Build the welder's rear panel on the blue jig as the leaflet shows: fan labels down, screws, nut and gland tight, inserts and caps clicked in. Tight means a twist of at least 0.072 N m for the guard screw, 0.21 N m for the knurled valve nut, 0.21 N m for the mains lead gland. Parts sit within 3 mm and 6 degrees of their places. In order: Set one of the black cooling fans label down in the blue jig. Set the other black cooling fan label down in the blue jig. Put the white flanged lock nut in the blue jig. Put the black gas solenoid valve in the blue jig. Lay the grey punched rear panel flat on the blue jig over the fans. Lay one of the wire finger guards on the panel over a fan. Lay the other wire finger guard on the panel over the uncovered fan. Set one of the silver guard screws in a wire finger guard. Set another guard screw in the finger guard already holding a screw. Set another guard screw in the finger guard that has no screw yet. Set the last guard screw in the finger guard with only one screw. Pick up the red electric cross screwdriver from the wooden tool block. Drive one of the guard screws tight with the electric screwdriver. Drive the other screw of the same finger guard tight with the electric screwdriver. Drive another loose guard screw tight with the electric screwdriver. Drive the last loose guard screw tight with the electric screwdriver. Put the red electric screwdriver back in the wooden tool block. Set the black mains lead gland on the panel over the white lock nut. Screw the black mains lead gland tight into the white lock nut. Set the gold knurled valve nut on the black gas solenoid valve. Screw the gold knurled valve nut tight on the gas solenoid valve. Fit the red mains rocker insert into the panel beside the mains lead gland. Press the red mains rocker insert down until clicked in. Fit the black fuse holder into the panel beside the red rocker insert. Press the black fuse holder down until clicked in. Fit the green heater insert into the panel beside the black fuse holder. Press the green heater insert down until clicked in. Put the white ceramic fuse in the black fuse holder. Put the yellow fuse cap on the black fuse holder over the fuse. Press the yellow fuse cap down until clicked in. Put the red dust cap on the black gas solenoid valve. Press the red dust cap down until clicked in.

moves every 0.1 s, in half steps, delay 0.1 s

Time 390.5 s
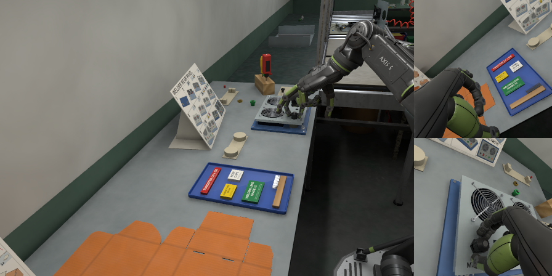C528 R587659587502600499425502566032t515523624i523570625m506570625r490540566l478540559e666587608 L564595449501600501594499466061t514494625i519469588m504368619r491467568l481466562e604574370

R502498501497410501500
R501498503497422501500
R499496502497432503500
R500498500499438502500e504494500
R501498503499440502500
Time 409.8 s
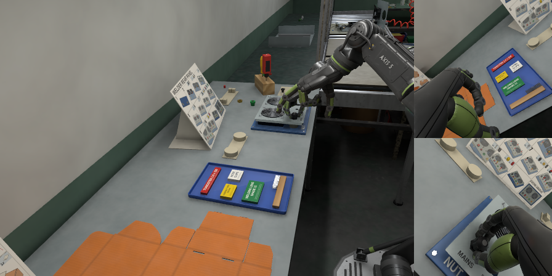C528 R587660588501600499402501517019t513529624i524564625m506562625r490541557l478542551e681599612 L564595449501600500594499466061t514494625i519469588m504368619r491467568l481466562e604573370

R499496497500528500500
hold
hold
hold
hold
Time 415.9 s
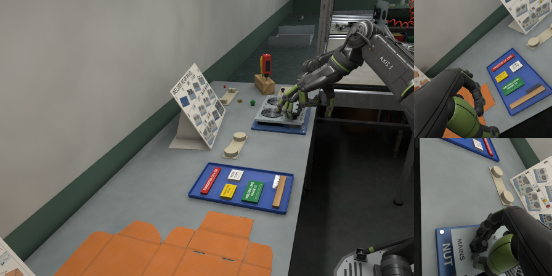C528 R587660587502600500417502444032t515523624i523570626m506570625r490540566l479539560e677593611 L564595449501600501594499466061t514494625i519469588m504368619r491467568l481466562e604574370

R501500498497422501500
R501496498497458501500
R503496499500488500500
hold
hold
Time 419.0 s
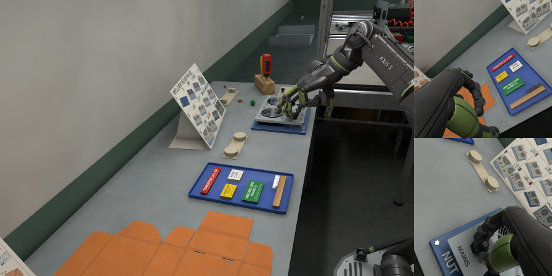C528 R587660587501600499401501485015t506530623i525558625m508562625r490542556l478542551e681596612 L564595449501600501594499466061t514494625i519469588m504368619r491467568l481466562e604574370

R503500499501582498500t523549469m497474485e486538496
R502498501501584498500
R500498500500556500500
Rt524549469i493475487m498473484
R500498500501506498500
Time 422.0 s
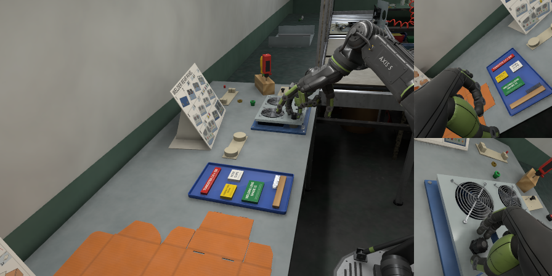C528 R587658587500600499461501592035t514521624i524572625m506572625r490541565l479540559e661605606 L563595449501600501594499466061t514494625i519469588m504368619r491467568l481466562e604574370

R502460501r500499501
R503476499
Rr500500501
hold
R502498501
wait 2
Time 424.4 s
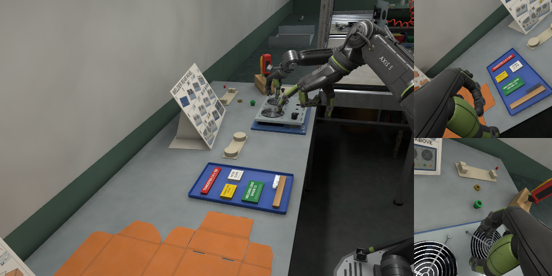C528 R570650631500600501459499591042t515518624i524575625m506576625r490540566l479540559e658600605 L564595449501600501594500466061t514494625i519469588m504368619r491467568l481466562e604574370

R474502563
R482500540
R492498518
hold
hold
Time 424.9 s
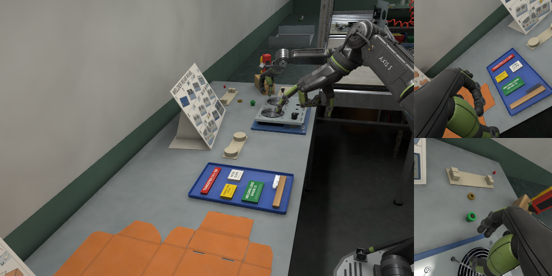C528 R565650643500600502459498591042t515518624i524575625m506576625r490540566l479540559e650601602 L564595449501600501594499466061t514494625i519469588m504368619r491467568l481466562e604574370

hold
hold
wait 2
R502498496
hold
hold
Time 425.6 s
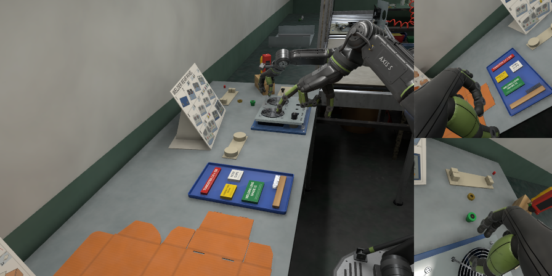C528 R565651643500600502459498591042t515518624i524575625m506576625r490540566l479540559e650601602 L564595449501600501594499466061t514494625i519469588m504368619r491467568l481466562e604574370

hold
B503499500
B511494499
B522488498
B533482498
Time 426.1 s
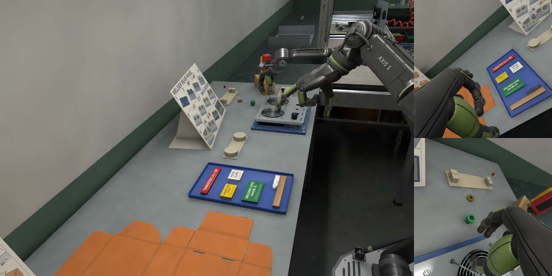C528 R563649644499600503460497591042t515518624i524575625m506576625r490540566l479540559e649601603 L562594450500600501594500466061t514494625i519469588m504368619r491467568l481466562e602574372

B543477497
B549473497
B551472496
B550473497
B547475497
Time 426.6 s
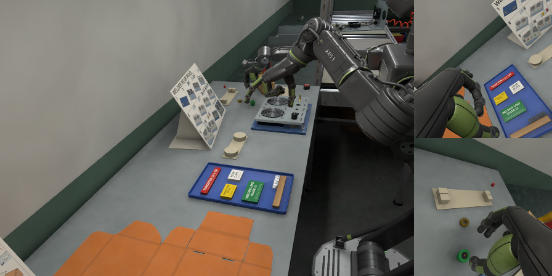C528 R546651668500600502461498592042t515518624i524575625m506576625r490540566l479540559e633601622 L542595474501600500594499465061t514494625i519469588m504368619r491467568l481466562e584574392

B540479497
B531484497
B520489499
hold
hold
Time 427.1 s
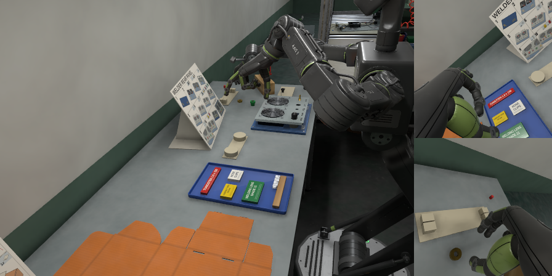C528 R534651683500600502461498592042t515518624i524575625m506576625r490540566l479540559e620601639 L529595489501600500593499464061t514494625i519469588m504368619r491467568l481466562e569575408

hold
hold
hold
hold
hold
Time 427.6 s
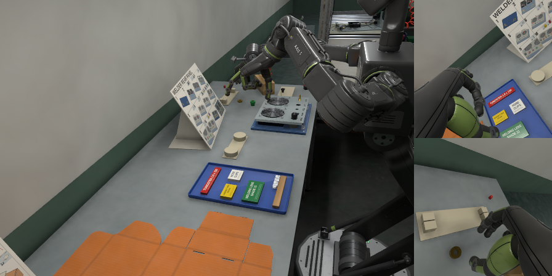C528 R535650682500600502461498592042t515518624i524575625m506576625r490540566l479540559e619601639 L530595488501600501593499464061t514494625i519469588m504368619r491467568l481466562e568574409

hold
hold
hold
R502510496
R500528496
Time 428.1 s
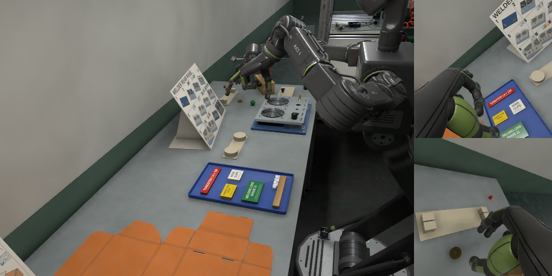C528 R535650682500600502461498592042t515518624i524575625m506576625r490540566l479540559e620601639 L530595488501600501593500464061t514494625i519469588m504368619r491467568l481466562e568574409

R498542495
R498546495
R501540494499500502500
R502530495
R502514496
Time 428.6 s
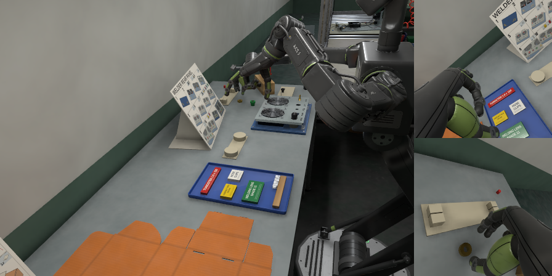C528 R534662681499600502461498592042t515518624i524575625m506576625r490540566l479540559e619606638 L530595488501600500593499464061t514494625i519469588m504368619r491467568l481466562e568574409

hold
hold
hold
R500510500
R500524500
R501534498
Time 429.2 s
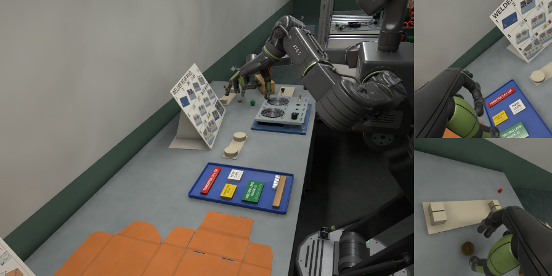C528 R534664681499600502461498592042t515518624i524575625m506576625r490540566l479540559e618607638 L530595488501600501593500464061t514494625i519469588m504368619r491467568l481466562e568574409

R500538500
R500536500
R500528500
hold
R503502499l500499500
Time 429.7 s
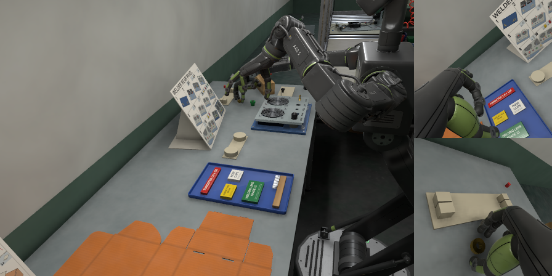C528 R533673681499600502461498592042t515518624i524575625m506576625r490540566l479540559e616612636 L530595488501600501593499464061t514494625i519469588m504368619r491467568l481466562e568574409

hold
hold
R503504499502498501500t500500501
R504506500
hold
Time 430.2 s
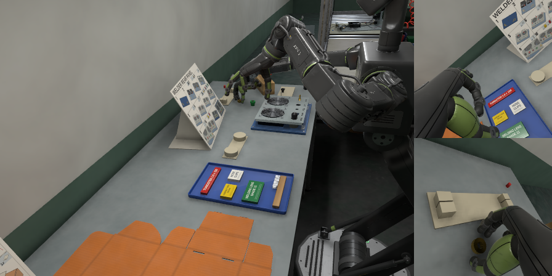C528 R533673681499600502460497592042t515519624i524575625m506576625r490540566l478539559e616612636 L530595488501600501593500464061t514494625i519469588m504368619r491467568l481466562e568574409

R504508502501500498500
Rt500499500
hold
hold
R504506500
R504502500
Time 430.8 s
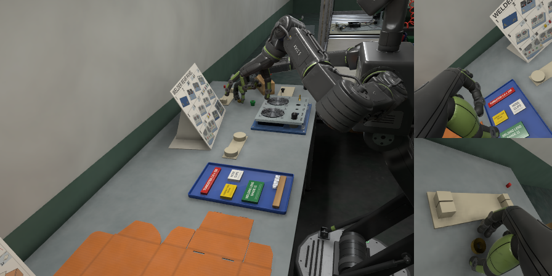C528 R533673681499600502460498592042t515518624i524575625m506576625r490540566l478539559e616612635 L530595488501600501593499464061t514494625i519469588m504368619r491467568l481466562e568574409

Rt499499500
hold
hold
Rt500504500i500496500m500495500
hold
Rt500505500i500496500m500495500
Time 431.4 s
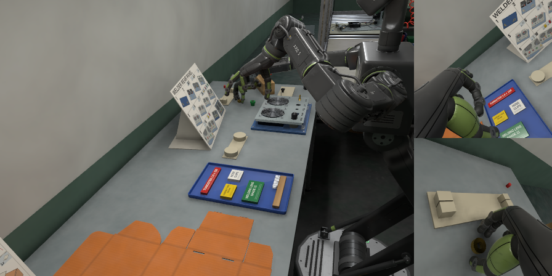C528 R533673681499600502460497592041t515519624i524575625m506575625r490540566l478539559e616612636 L530595488501600501593499464061t514494625i519469588m504368619r491467568l481466562e568574409

Rt500505500i500496500m500495500
Rt500505500i500496500m500495500
Rt499500500i500496500m500495500
Ri500496500m500495500
Rt500499500i500496500m500495500
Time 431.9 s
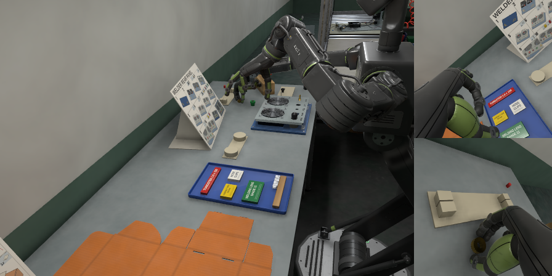C528 R534673681499600502460498592030t515521625i524568625m506566625r490540566l478539559e616612636 L530595488501600501593500464061t514494625i519469588m504368619r491467568l481466562e568574409

Ri500496500m500495500
Ri500496500m500495500
Ri500496500m500495500
Ri500496500m500494500
Ri500495500m500494500
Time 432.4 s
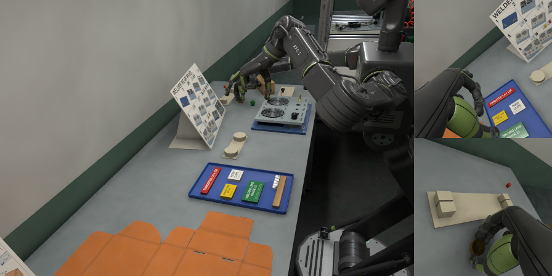C528 R534673681499600502460497592024t516521625i524562625m506559626r490540566l478539559e616612636 L530595488501600501593499464061t514494625i519469588m504368619r491467568l481466562e568574409

Ri500495500m500500499
Ri500495500
Rt499505500i499499500m500497499
Rt500510499i499498499m500494499r500500498l501501499
Rt500512498i499497498m500493498r500500497l501501497
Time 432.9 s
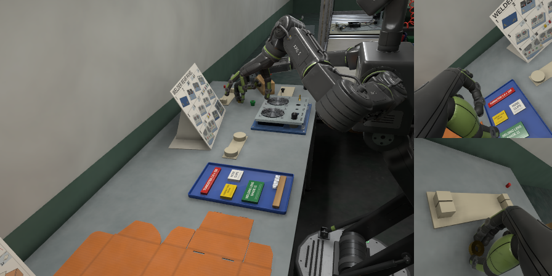C528 R534673681499600503460497592021t516520625i524557626m506557625r490540566l478539559e616612636 L530595488501600501593499464061t514494625i519469588m504368619r491467568l481466562e568574409

Ri499496498
Rt500513498i499494499m500493498r500500497l501500497
Ri499495499r500500497
Rl500500498
Rr500500497l500500498
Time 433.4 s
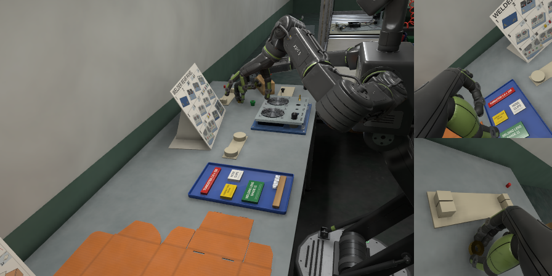C528 R534673681499600503460497592019t516521625i524557626m507555626r490540562l479540555e616612636 L530595488501600501593500464061t514494625i519469588m504368619r491467568l481466562e568574409

Rt500507499i499498499m499497498r500500499l500500499
R504500500t500501500i500501500m500501500r500500501l500500501
R504498500t500498500i500502500m500502500
R504496502t500496500i500504500m500504500
R503496499t500491499i501515499m500516499r500500502l501500502
R504494495t499488499i500517500m500521499l500500502
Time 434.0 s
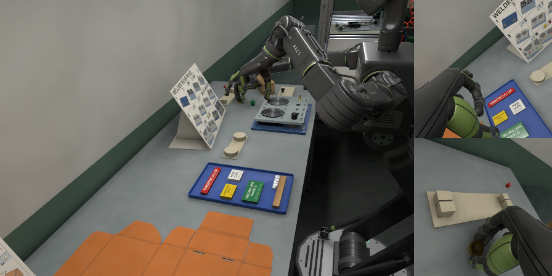C528 R534673681499600503460497592024t516519625i524559626m507557626r490540561l479540555e617612636 L530595488501600501593499464061t514494625i519469588m504368619r491467568l481466562e568574409

Rt499494499m500515499r500500502l500499502
R503496497t499503500i499505500r500500502l500500502
Rt500508500r500500502
Rr500500502l500500502
Rm500499500
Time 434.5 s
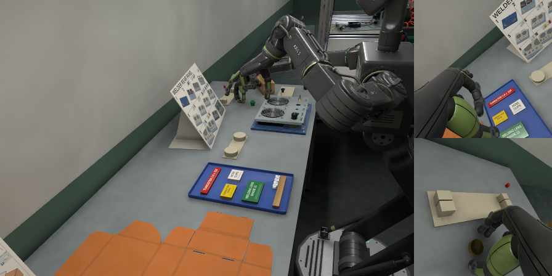C528 R534673680499600503460497592046t515515624i524576625m507576625r490540565l479539558e617611636 L530595488501600501593499464061t514494625i519469588m504368619r491467568l481466562e568574409

R502498496
R501498494
R502498492
R500500491
R501500494
